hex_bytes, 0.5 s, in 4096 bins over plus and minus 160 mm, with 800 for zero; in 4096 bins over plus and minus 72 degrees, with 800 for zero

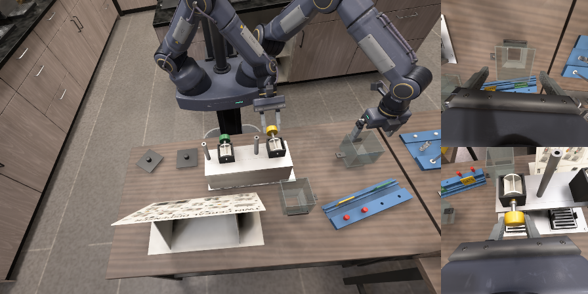R 110 667 513, 5 71 -70, -100 0 -7, 40. L 436 654 444, 0 100 0, 100 0 8, 110. Base. Camera 832, -11 83 55, 99 13 0

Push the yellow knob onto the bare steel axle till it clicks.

83F7FF840800800800B8D800800800800800800000800800800
